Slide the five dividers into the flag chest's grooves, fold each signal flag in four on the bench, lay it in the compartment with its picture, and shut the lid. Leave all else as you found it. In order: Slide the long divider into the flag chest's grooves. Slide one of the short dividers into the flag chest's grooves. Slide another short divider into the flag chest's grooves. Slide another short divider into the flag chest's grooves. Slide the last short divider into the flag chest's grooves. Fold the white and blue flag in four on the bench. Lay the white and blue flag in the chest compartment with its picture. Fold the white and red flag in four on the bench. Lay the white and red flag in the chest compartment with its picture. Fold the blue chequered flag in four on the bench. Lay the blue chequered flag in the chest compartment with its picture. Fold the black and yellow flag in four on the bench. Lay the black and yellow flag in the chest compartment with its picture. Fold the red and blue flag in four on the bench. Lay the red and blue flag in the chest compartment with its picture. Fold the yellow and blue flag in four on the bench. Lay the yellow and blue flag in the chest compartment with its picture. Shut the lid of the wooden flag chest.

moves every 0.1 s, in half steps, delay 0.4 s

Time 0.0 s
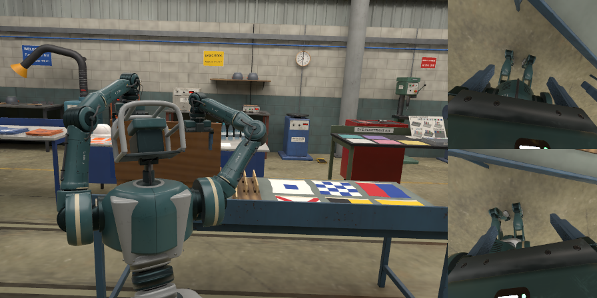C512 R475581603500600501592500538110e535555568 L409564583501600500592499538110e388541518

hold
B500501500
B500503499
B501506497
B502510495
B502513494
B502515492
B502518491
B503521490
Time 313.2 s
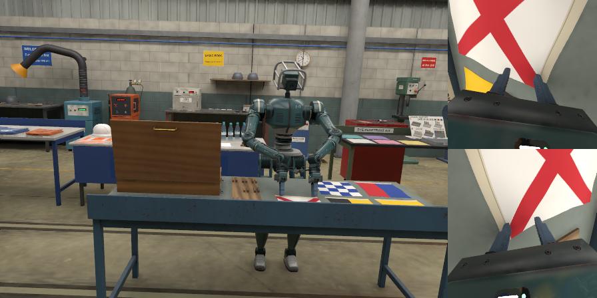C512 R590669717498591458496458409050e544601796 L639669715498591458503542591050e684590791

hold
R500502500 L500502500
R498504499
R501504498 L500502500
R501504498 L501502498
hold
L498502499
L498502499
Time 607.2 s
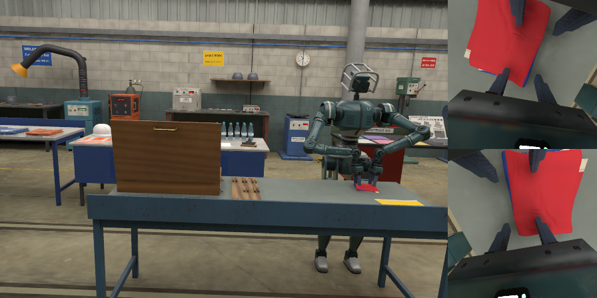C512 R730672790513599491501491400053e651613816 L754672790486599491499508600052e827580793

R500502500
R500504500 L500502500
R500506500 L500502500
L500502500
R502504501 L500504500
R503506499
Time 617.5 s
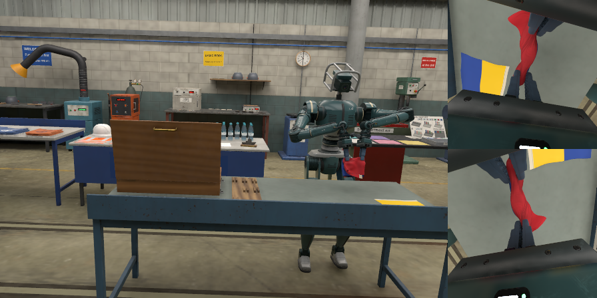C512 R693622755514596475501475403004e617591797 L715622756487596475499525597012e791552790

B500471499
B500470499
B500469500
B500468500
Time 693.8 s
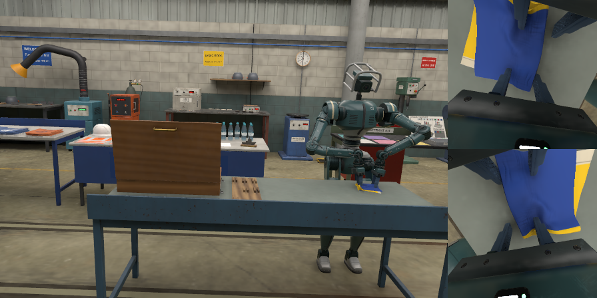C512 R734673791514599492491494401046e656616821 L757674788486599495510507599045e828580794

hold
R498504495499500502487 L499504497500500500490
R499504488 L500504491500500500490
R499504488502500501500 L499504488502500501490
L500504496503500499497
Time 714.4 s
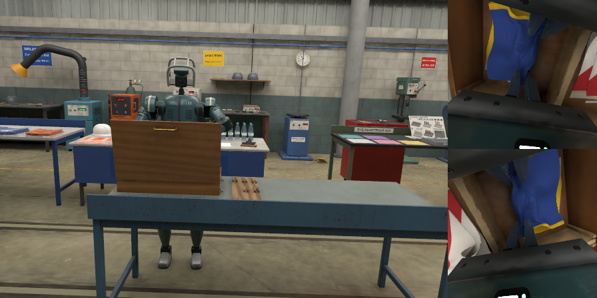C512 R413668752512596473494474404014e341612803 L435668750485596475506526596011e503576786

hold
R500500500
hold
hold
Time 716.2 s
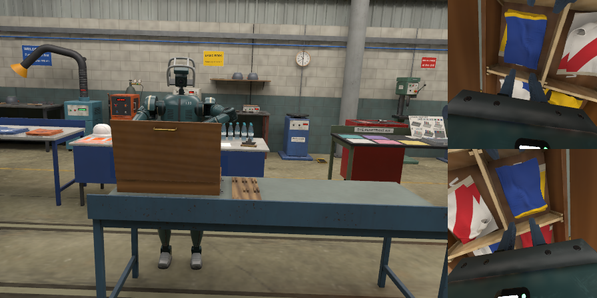C512 R407640756508597476497476403029e335602798 L442640755491597476503524597028e513558788

R484476506502498505500e487472489 L515476510503496495500
R492488503e495484493 L508488506
hold
hold
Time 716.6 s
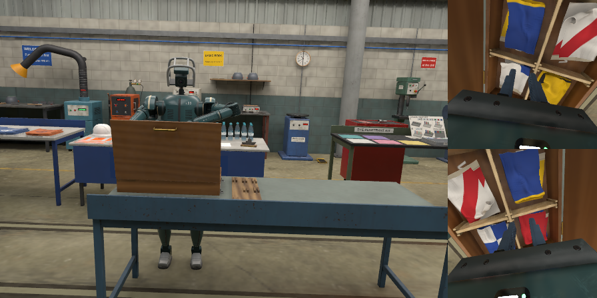C512 R401630759502598479501479402029e332598796 L447630759498598478499522598028e516552790

hold
hold
R502492501 L502488496500500500522
R505480503e501480489 L506474492498500499500e503480504
R507466504502500501500e501462480 L510456485496500500500e509470509
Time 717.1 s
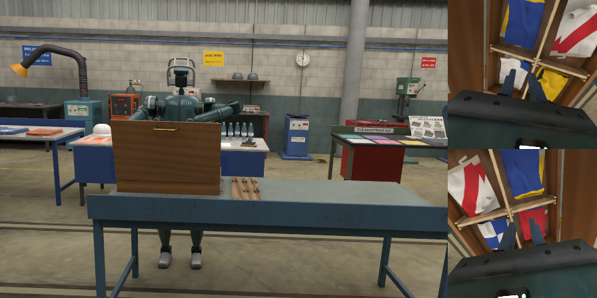C512 R399628759501598479502479402029e330594795 L449628760500598479498521598028e517550791

R508456506e502454477 L512444484496500500500
R512446508e502444474 L515428478496500500500
R515436510e502430472 L519414474494502499500
R515430510503502499500e506422474 L520410472494502499500
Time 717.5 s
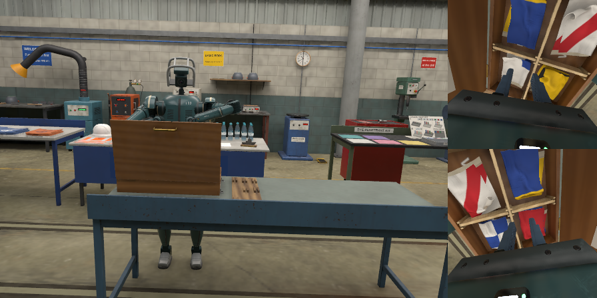C512 R400625760501598479502479402029e330592794 L450624759501598478498522598042e518548792

R515430510e506420478 L519410474494500499500
R514434507e511422483 L519410474494500499500
R514432507502500501500e509416486 L520410472494500499500
R515430510e511416492 L519412469493500501500e505488509
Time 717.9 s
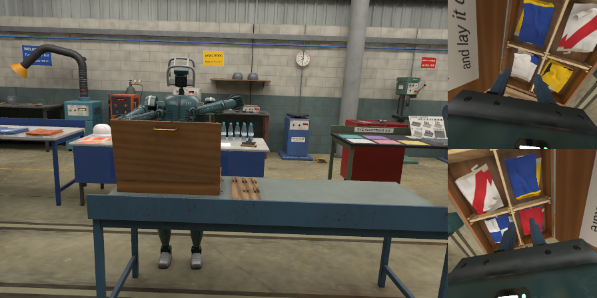C512 R402612761500598480502480402029e331580788 L454608754500597474499526597050e521541795

R515432510502502501500e511418496 L520414468493502501500e504472515
R516432508e513424500 L525416459494502499500
R517432506e516430503 L525420454
R520432501503500499500e520434505 L525426448
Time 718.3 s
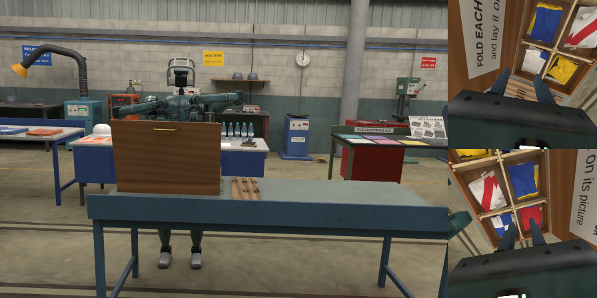C512 R406597763500598481501481402029e333562784 L458588748501595470499530595050e524533800

R521436497e525444503 L528432442
R527436491e531444504 L530436434
R531440486e538446505 L527444431
R535442479e544458501 L521464421
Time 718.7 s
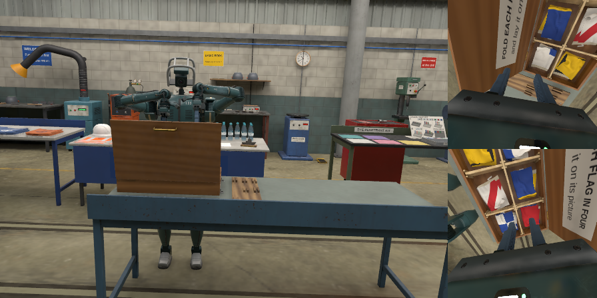C512 R410580765500598482501482402029e337542785 L464568738500594467500533594050e522527802

R535446475e547468499 L515486414
R532456476e543466503 L507506421
R528464478e536462509 L501516434
R520474485500502500500e528472507 L499518453
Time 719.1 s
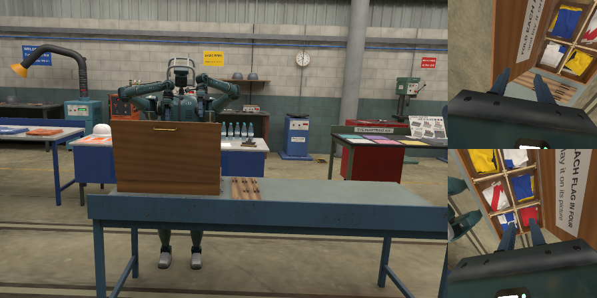C512 R416568763500599483500483401029e343533786 L470557725500594467500533594050e517525800

R513482491 L499514466
R507490495 L498508481
L499504493
hold
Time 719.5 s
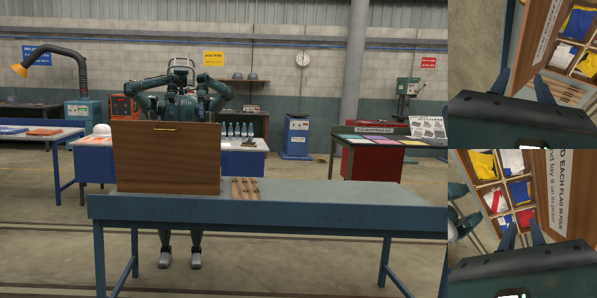C512 R422559758500599483500483401029e352525787 L472558709500594467500533594050e505526793

hold
L499508497
L501516494
L500528491
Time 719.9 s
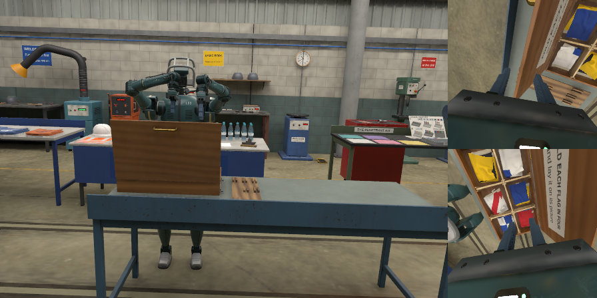C512 R424557758500599483500483401029e354523787 L471559706500594466500534594050e501528790

L501534489
L502538487497500501500
L501536489
L500530491
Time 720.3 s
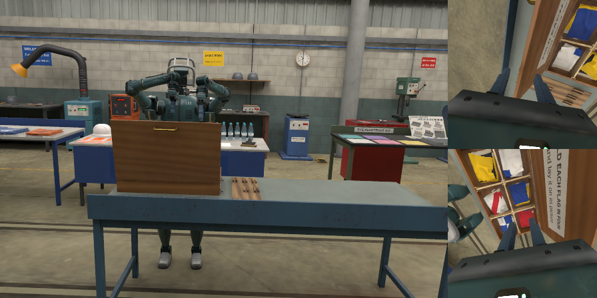C512 R424557758500599483500483401029e354523787 L471563705500594466500534594050e501530790

L501520494
L500510496
hold
hold
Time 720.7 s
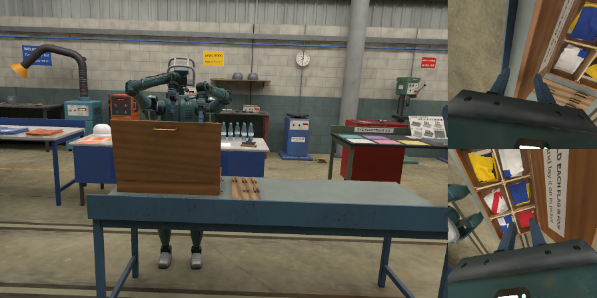C512 R424557758500599483500483401029e354523787 L472570703500594465500535594050e502533789

hold
L499500502500500500473
hold
L501500503503498499500
hold
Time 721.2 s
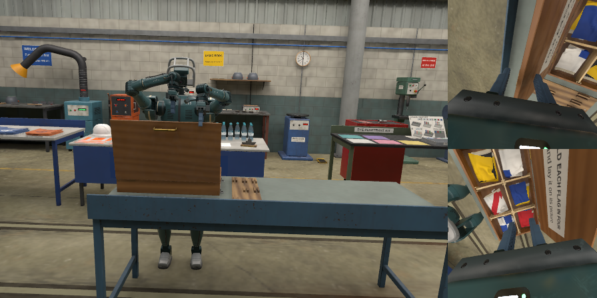C512 R424557758500599483500483401029e354523787 L472571702500594465500535594050e502534788

L500498504500500500500
L500496504
L499496506
L499494511
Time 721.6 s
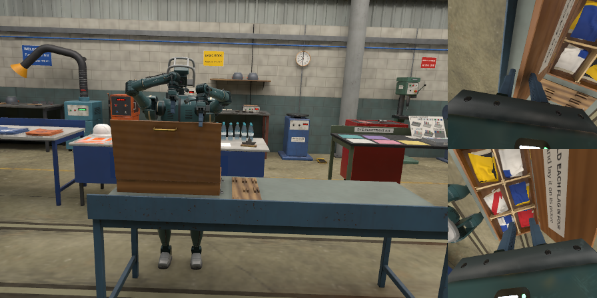C512 R424557758500599483500483401029e354523787 L472572703501594467499533594026e502534788

L500494513
L500494513
L500494513
L499492515
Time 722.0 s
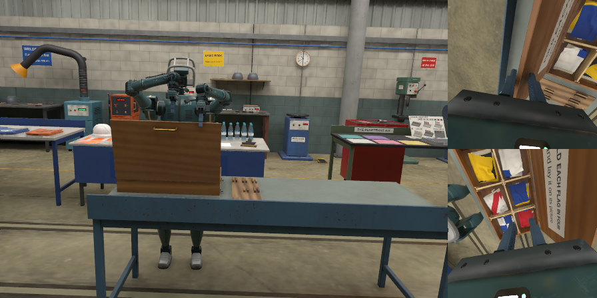C512 R424557757500599483500483401029e354523787 L472572703501594466500534594025e503534788

hold
L500494509
hold
hold
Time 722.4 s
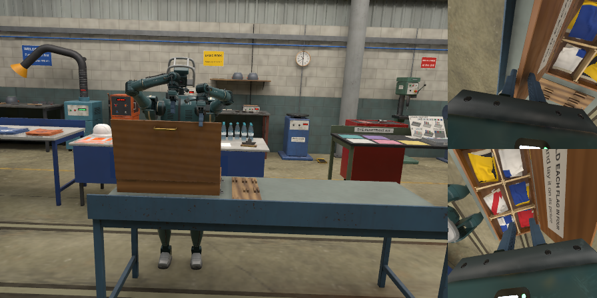C512 R424557757500599483500483401029e354523787 L472571705500594466500534594024e505534789

hold
L498498513
L498496523
L499494533e524488514
L499494539e529486518
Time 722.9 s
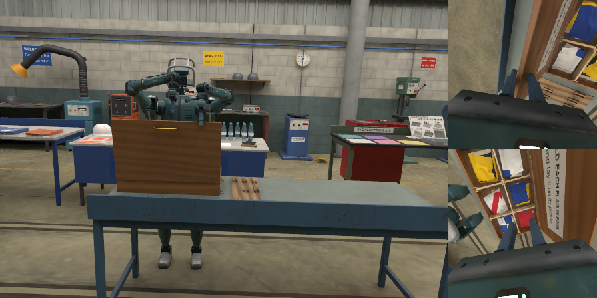C512 R424557757500599483500483401029e354523787 L472571706500594466500534594024e506533790

L499496548e536490522
L500496555e541492525
L501498558502502501500e540494524
L501500558e537494525
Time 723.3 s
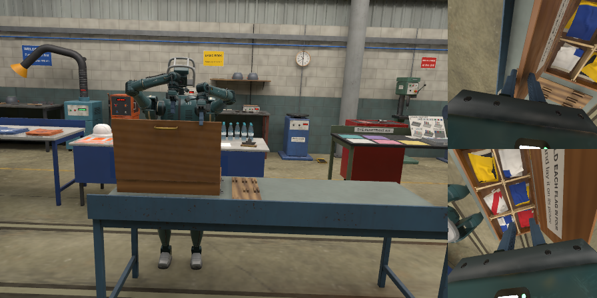C512 R424557757500599483500483401029e354523787 L472570710500594466500534594024e511531793

L501502558
L501504558
L501506558
L501508558
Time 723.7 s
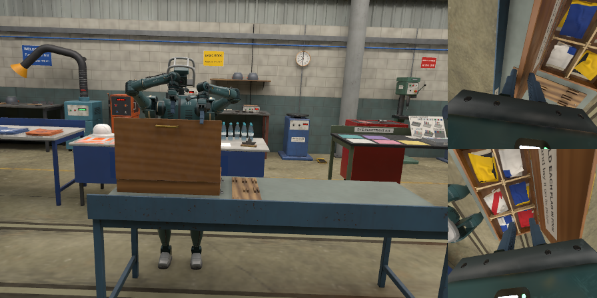C512 R424557757500599483500483401029e354523787 L472569719500594465500535594024e517530797

L501510558
L501512558
L501514556e526498524
L501516554
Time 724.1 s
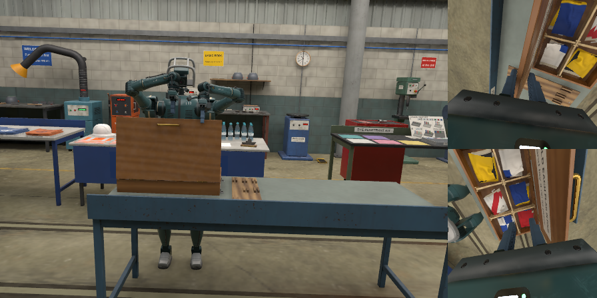C512 R424557757500599483500483401029e354523787 L472570732500594465500535594024e526530803

L501518554
L501520554
L501522554
L501522552
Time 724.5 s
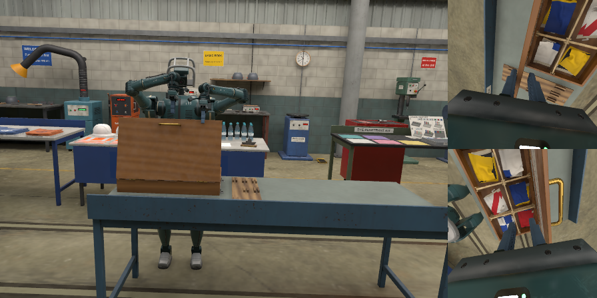C512 R424557757500599483500483401029e354523787 L472572742500594465500535594024e530530807

L501518538
hold
hold
hold
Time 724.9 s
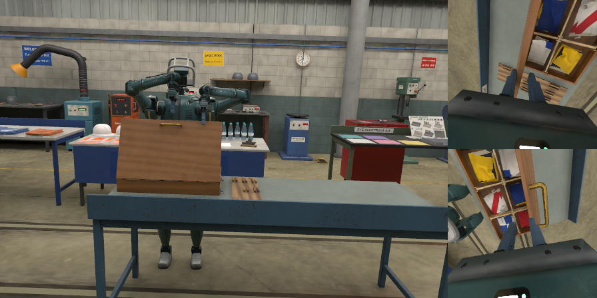C512 R424557758500599483500483401029e354523787 L472575752500594465500535594024e535531811

L500500500500500500500
hold
hold
hold
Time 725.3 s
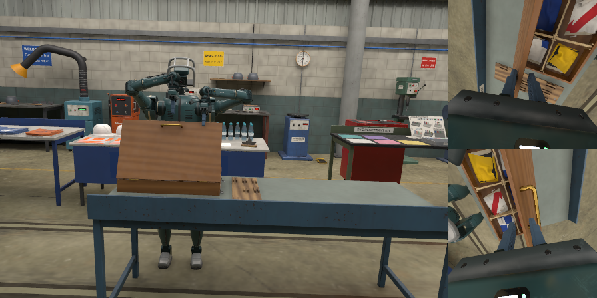C512 R424557758500599483500483401029e354523787 L472577757500594465500535594023e537532813

hold
R500506491498500499500
R500514482496500500500
R498524472493500501500
R500530464493500501500
R501534462491500500500
R500536464491498500500
R499538470494500499500
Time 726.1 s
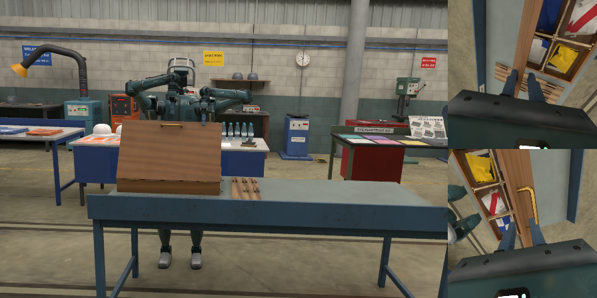C512 R424560754500598480500480402029e354525786 L472577757500594465500535594023e537532813

R499540475
R501544480
R500546487
R500538491e497512496
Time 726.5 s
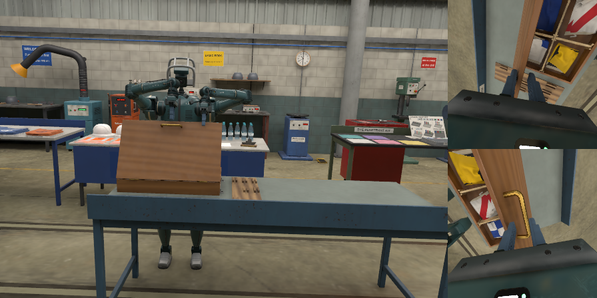C512 R424567746500597475500475403029e354529784 L472577757500594465500535594023e537532813

R499526493
R500512496
R500504500
hold
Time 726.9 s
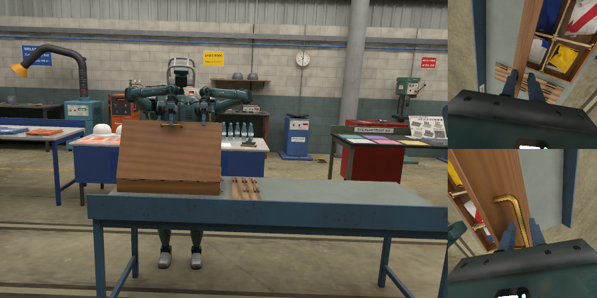C512 R424576743500597475500475403029e354533783 L472577757500594465500535594023e537532813

hold
R500500500500500500496
hold
R500500500500500500496
R500500500500500500496
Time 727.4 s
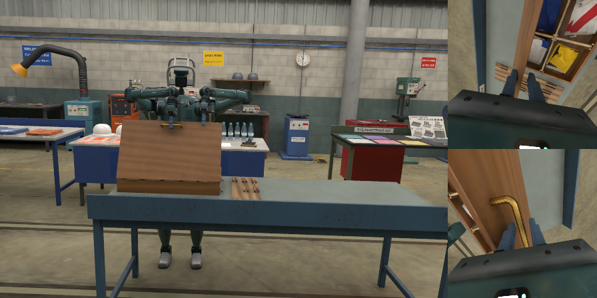C512 R424578742500597474500474403029e354534783 L472577757500594465500535594023e536532813

R500500500500500500496
R500500500500500500496
R500500500500500500496
R500500500500500500496
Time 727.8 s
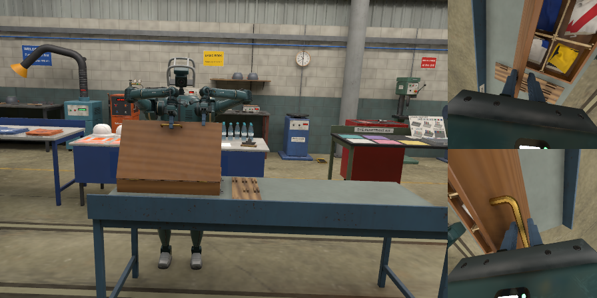C512 R424578742500597474500474403021e354534783 L472577757500594465500535594023e536532813

R499498497500500500496
R499498497
R499498497499500502497
hold
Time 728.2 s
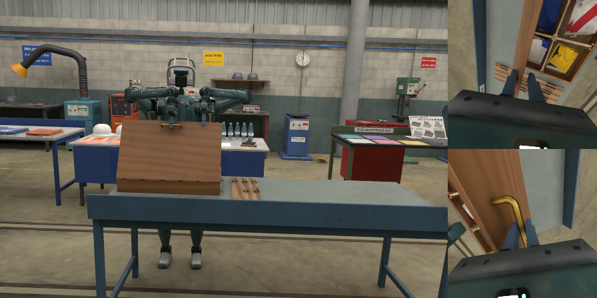C512 R424579743500597475500475403013e354534783 L471577757500594465500535594023e536532813

R499498497498498499500
R499498497498498499497
hold
hold
L500486504500500500517
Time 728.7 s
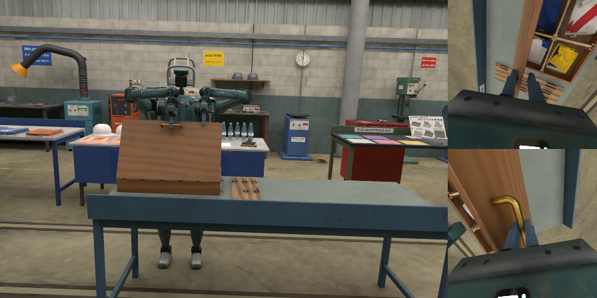C512 R424579743500597474499474403012e354534783 L472577757500594465500535594023e536532813

L501470512
L500450518
L502438523
R499502506 L513440528503500499500
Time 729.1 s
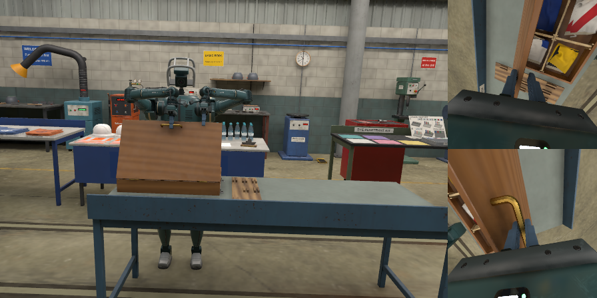C512 R424579743500597474499474403012e354534783 L472576757500594465500535594023e537532813

R499504515502496501500 L527448531505500498500
R500510531 L546468534510500498500e524498534
R500516545 L559486533512500499500e532510540
R499522557504498502500 L567496532513498500500
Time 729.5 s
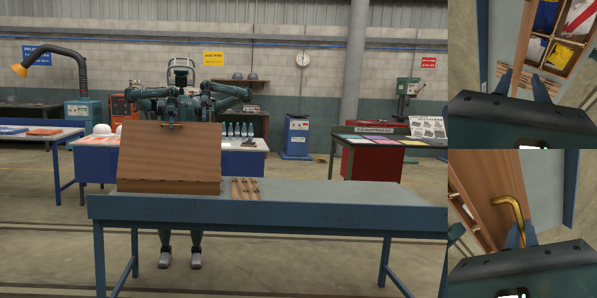C512 R424579743500597474499474403012e354534783 L472565762500594465500535594040e537529815

R498528564505498503500 L566500530513500500500
R498532564507498504500 L552500525510500498500
R498534564 L538500518507500499500
R498538564505498503500e494504499 L520500510
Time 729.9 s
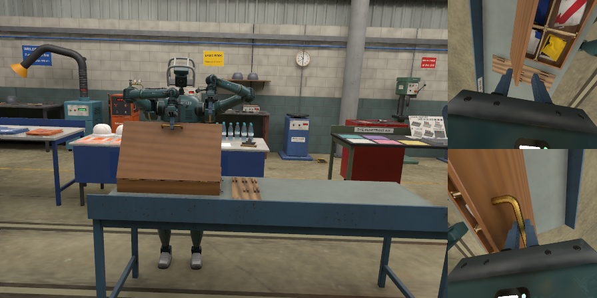C512 R424581751501597475500475403012e351535783 L484559770500596474500526596040e543530824

R497540561505498503500 L505500503
R497542556506498501500
R497544556
R496546554505498503500
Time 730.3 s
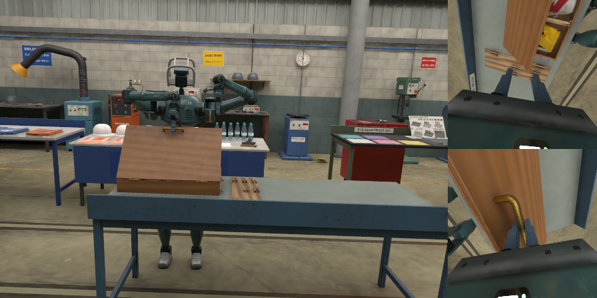C512 R424588764500597478500478403012e349536783 L493559774499598479500521598040e547534829

R494546553
R494542544505498503500
R495538538
R495528529504498502500
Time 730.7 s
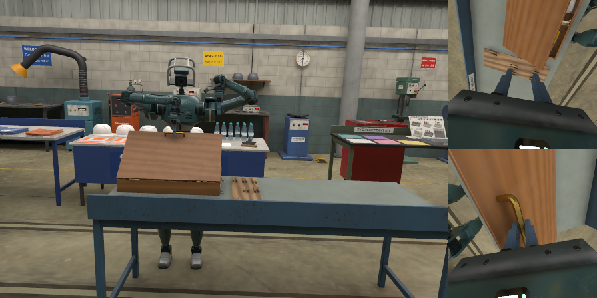C512 R424598775501598480499480402012e349539782 L493559774500598479500521598040e547534829

R495520520
R494512513
R495504506
hold
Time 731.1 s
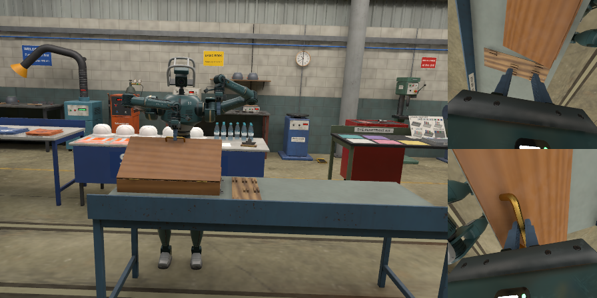C512 R424605782501598482499482402012e350542781 L493559774500598479500521598040e547534829

hold
hold
hold
L496498503
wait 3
R494506508503496504500
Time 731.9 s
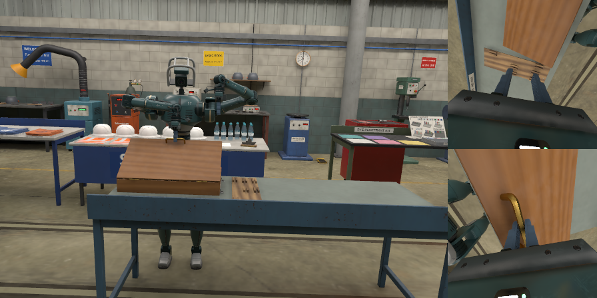C512 R424607784501598483499483402012e350544780 L493559774500598479500521598040e547534829

R495514515
R494522522503498504500
R495530524504498502500e510506498
R494538530505498503500e511514496
R493544532505498503500e507522495
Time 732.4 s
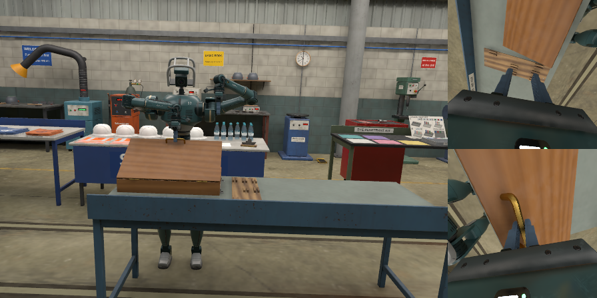C512 R424607784501599483500483401012e350544780 L493559774500598479500521598040e547534829

R494548535
R493550532505498503500
R493552532
R492550530
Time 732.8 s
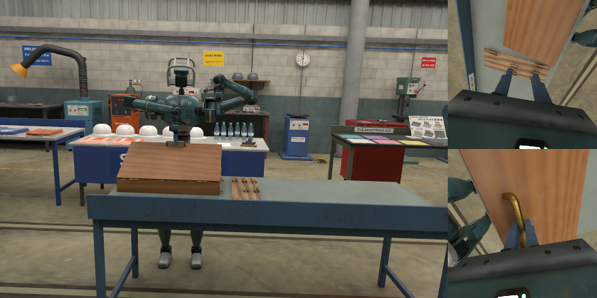C512 R424615789500599485500485401012e352548779 L493559774500598479500521598040e547534829

R493552528505496503500
R493552528
R493546523505498503500
R493540519
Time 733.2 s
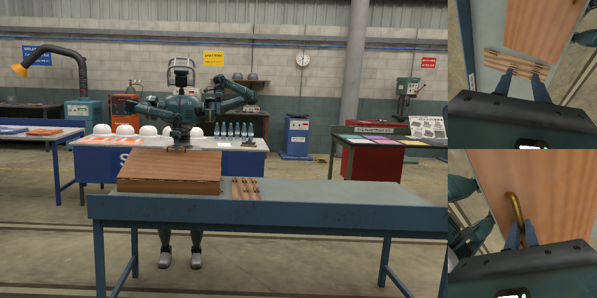C512 R424624794500599487500487401012e354553779 L493559774500598479500521598040e547534829

R492530516
R493522514504498502500
hold
R493504510
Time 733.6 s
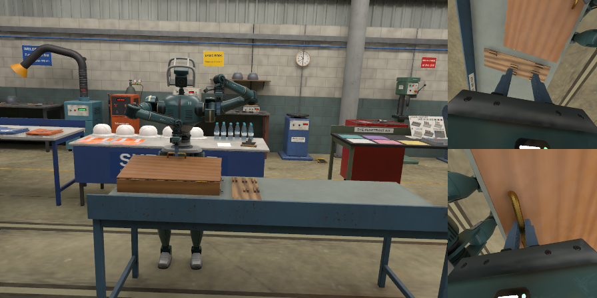C512 R424635798500599489500489401012e356560778 L493559774500598479500521598040e547534829

hold
hold
R493504510
R493508510503498504500
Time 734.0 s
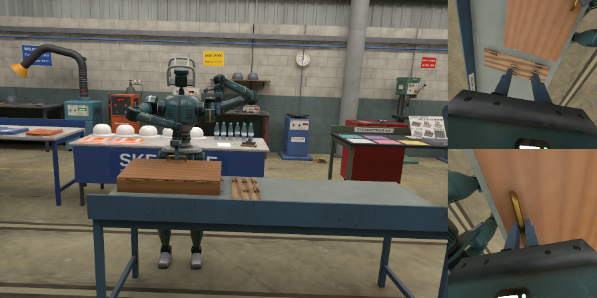C512 R424639799500599490500490401012e357563778 L493559774500598479500521598040e547534829

R493510510
R493508510
R496508509
R496510509
R496510509
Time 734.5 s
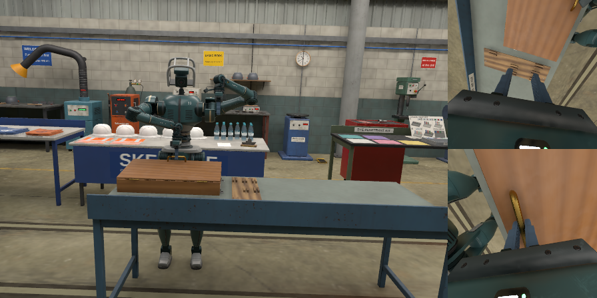C512 R424640800500599490500490401012e357563778 L493559774500598479500521598040e547534829

R496508509504498502500
R496508509
R496508509
R496510509
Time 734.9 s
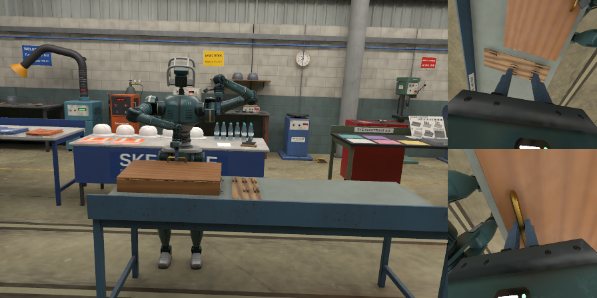C512 R424642800500599490500490401012e358565778 L493559774500598479500521598040e547534829

R496510509
R496510509
R496508509
R496508509
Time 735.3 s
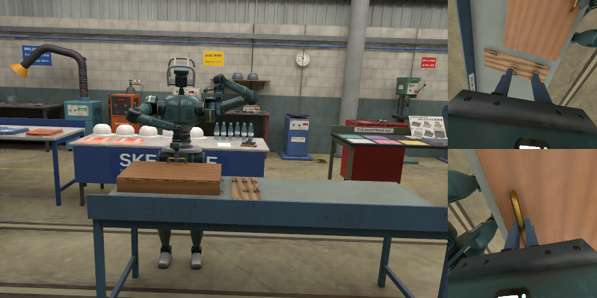C512 R424644800500600491500491400012e358566778 L493559774500598479500521598040e547534829

R496510509504498502500
R496510509
R496508509
R496512509
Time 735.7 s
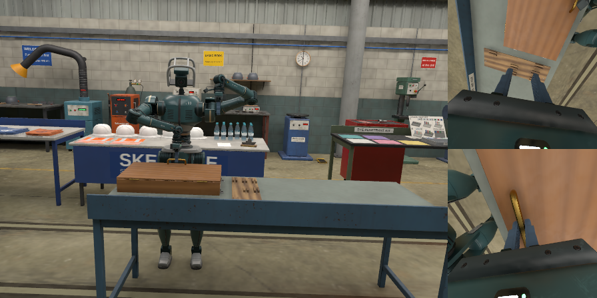C512 R424645801500600491500491400012e358567778 L493559774500598479500521598040e547534829

R500500500500500500500
hold
R500500500500500500497
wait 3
R500500500500500500533
